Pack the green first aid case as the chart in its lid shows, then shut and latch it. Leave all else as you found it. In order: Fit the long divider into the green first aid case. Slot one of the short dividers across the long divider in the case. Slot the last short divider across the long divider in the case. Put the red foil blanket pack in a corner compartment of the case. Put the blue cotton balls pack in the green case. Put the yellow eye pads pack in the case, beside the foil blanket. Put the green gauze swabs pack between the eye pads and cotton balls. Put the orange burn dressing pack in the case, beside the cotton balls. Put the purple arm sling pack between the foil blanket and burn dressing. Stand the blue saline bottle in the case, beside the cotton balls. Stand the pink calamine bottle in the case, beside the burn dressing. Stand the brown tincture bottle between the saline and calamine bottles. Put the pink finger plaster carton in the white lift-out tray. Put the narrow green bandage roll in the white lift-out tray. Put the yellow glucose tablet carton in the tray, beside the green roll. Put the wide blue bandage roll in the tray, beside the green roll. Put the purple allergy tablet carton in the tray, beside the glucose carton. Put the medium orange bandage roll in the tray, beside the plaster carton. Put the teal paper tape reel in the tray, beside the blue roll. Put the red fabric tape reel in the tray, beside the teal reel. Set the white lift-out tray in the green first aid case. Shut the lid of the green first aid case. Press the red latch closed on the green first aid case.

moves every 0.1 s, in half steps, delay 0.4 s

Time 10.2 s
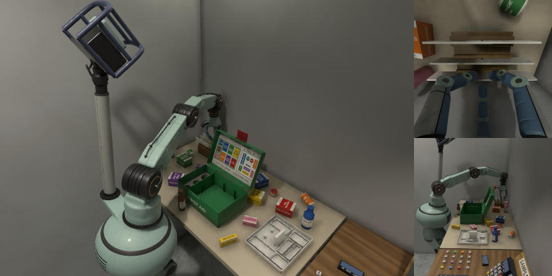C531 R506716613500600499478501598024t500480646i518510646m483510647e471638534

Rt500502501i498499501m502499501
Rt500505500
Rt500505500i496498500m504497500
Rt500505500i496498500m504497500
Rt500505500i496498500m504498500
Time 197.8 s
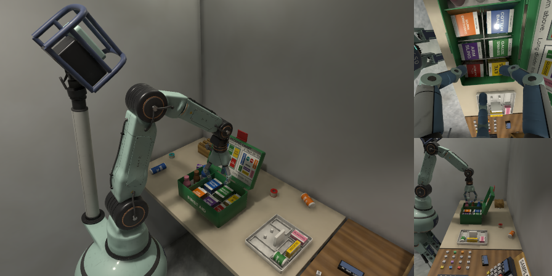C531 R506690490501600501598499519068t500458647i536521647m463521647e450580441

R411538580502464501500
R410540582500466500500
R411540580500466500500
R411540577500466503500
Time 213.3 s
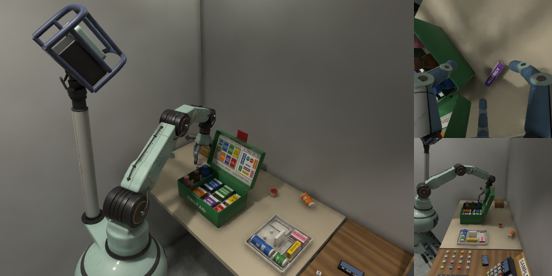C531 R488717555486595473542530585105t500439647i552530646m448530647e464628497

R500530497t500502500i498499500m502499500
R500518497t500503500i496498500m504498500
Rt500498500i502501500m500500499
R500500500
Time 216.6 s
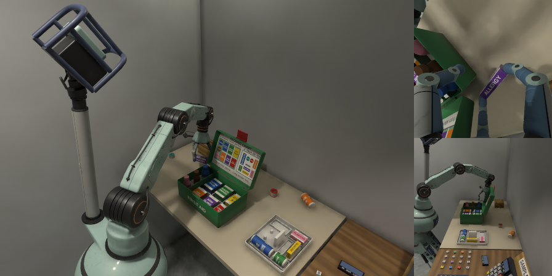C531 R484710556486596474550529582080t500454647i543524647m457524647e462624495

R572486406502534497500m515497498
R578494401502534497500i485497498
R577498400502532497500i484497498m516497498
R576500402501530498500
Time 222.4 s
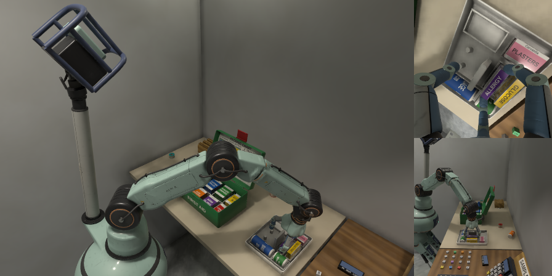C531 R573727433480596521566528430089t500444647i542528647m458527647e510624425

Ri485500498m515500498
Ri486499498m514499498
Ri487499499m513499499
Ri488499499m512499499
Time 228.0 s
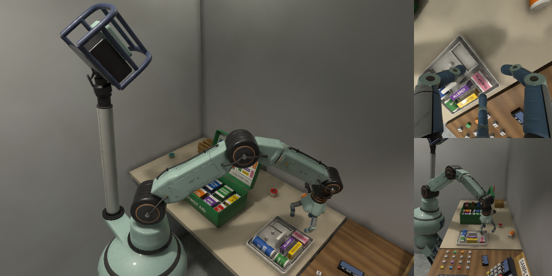C531 R597716449487598517591519462072t500457647i538522647m461522647e526619435

R525506568496426476500t500499500i501501500
R526506567495426478500
R526506570492424478500
R525506568491428480500
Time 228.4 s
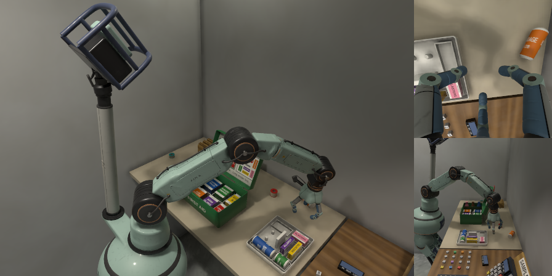C531 R603718464497599513598501518067t500458647i536521647m464521646e526621443

R523506567489428481500
R523508561488432483500
R520508555490440484500
R517514539492458488500
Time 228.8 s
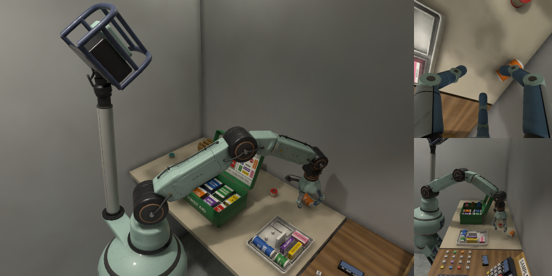C531 R610719481508599508566489574068t500458646i536521646m464521646e526627454

R511522522495480493500
R505516509498492499500
hold
hold
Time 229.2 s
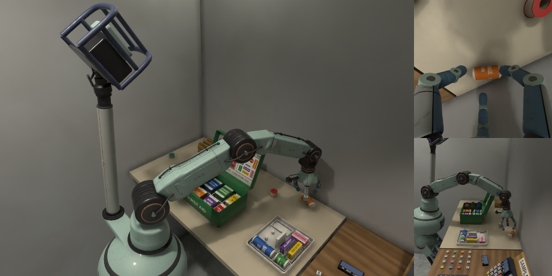C531 R615721493516599505527491596068t500458646i536521646m464521646e527634460

hold
hold
R503516500
R506534499501500498500
R507542501
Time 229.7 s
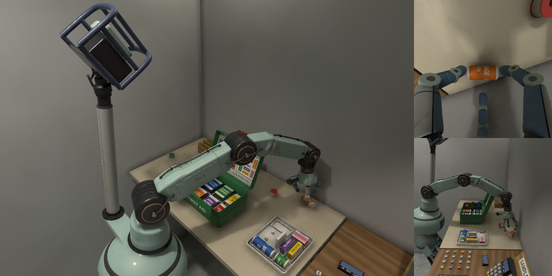C531 R615723494516599505523492597068t500458646i536521646m464521646e528636461

R506540502
R506536502t500504500i495497500m505497500
R506532502t500503500i498498500m502499500
R504518501t500503500i496497500m504498500
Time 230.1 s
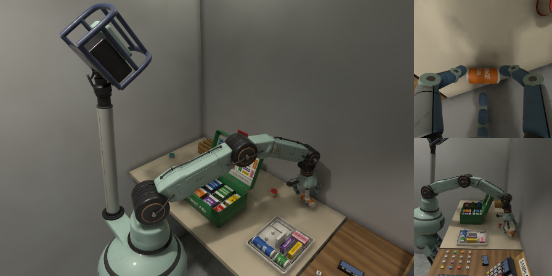C531 R616729494517598505523491597068t500458646i536521646m464521646e529639461

Rt500500501i501500500m499500500
Rm499500500
Rt500505500i496498500m504498500
Ri496498500m504498500
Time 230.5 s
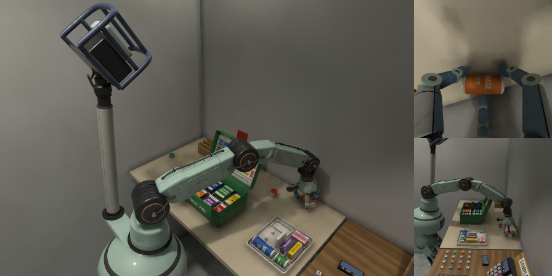C531 R617736494517598505524491597062t500461646i534519646m466520646e530644462

Rt500506499
Rt500505500i496498500m504498500
Rt500505500i496498500m504498500
Rt500505500i496498500m504498500
Rt500501500i496498500m499500500
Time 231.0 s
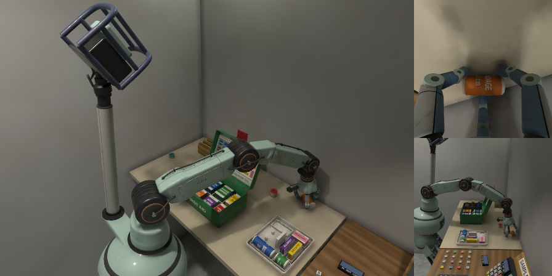C531 R617736494517598505523491597056t500464647i531518646m469518646e530644462

Rt500499500i496498500
Ri496498500
Ri496498500
Rt500502500i499500500m502499500
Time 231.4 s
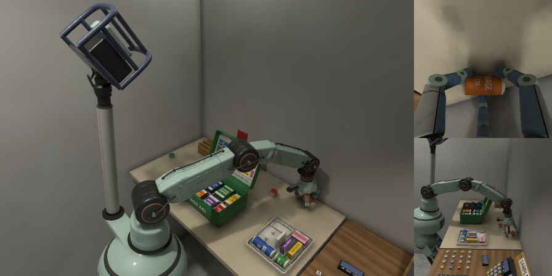C531 R617736494517598505523491597048t500470647i528516646m471517647e530644462

Rt500505498i495497498m506497498
Rt500508498i492496497m510495497
hold
Rt500505499m509495498
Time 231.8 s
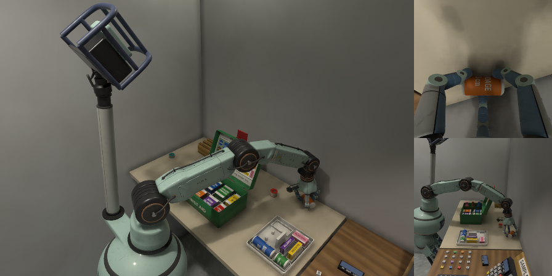C531 R617736494517598505523491597047t500469647i524514647m469517647e530644462

Ri494498498m509495498
Rt500503499
hold
hold
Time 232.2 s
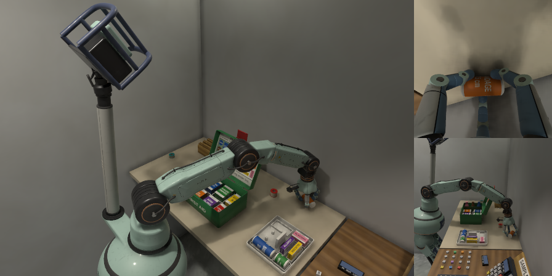C531 R617736494517598505523491597039t500474645i521510645m471516646e530644462

R494480498
R486460492
R468458472496494505500
R449468452493484509500
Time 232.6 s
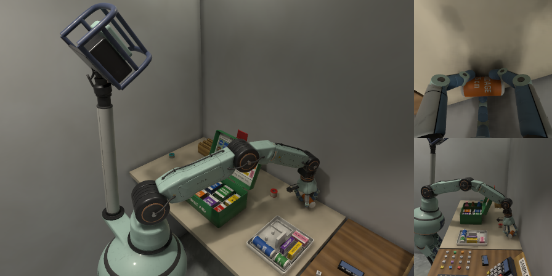C531 R617736494517598505523491597038t500475645i521509645m472516646e530644462

R434478435490478513500i495501498
R423484423490474515500
R417486418492472517500i495501499
R418486417491472518500
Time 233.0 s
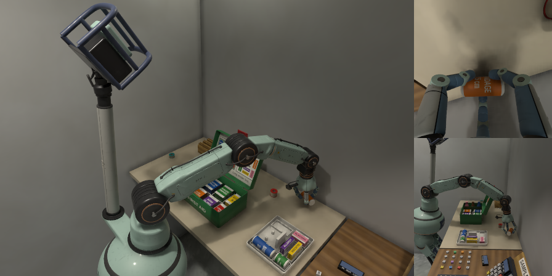C531 R612729490515599504520493598037t500475645i521509645m472516646e526632459

R418486417492472519500
R421488419494474518500m509495497
R431500430495476516500
R444516445496480515500
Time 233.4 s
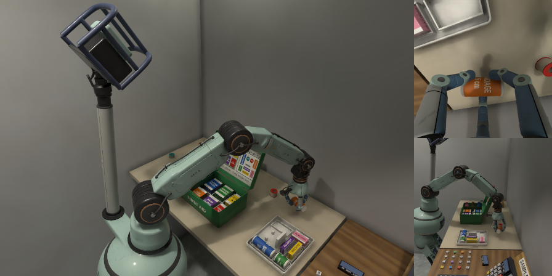C531 R597725476506600500504500600037t500475645i520509644m472516646e521619454

R466530465497488510500
R488536486
R495526496
hold
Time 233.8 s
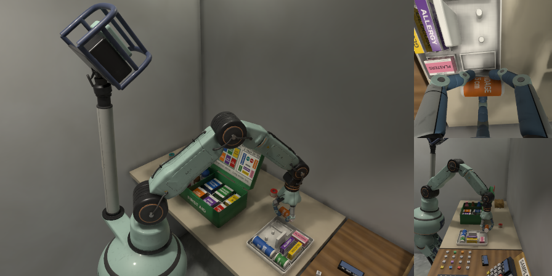C531 R580723459494600496484503599037t500475645i520509645m472516646e515609448

hold
hold
hold
hold
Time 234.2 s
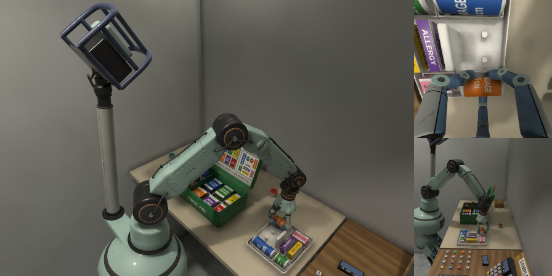C531 R575730454490599494478504598037t500475645i520509645m472516646e517610447

hold
R504500498
R508502496498500499500
R508504496
R507506498
R504512498
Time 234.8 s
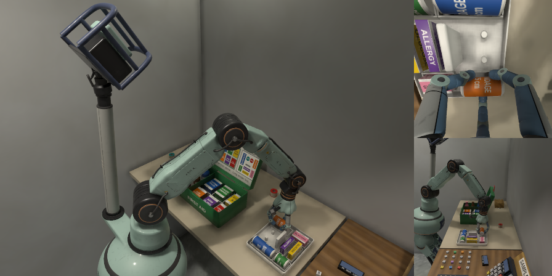C531 R575730454490599494478504598037t500475645i520509645m472516646e517610447

R503516500
R503510500
hold
R500502500m507495498
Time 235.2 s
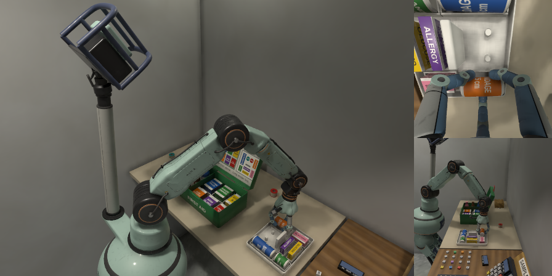C531 R577731453490599493478505598037t500475645i520509645m472516646e518612447

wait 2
Rt500501499i497501499m504497499
Rt500501500i500499500m501500500
Rt500498500i502501500m498501500
Rt500496500i503503500m496502500
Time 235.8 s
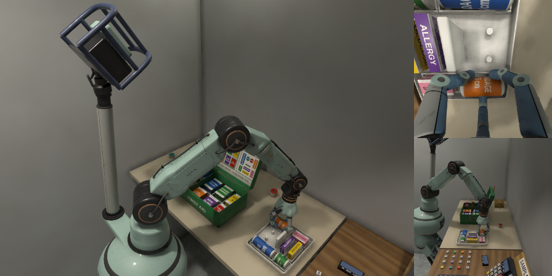C531 R577732453491599493478504598037t500475645i521509645m472516646e519612447

Rt500492500i508508500m493504500
Rt500490501i510510501m492504501
Ri508508501m492505501
Rt500494501i503504501m491505501
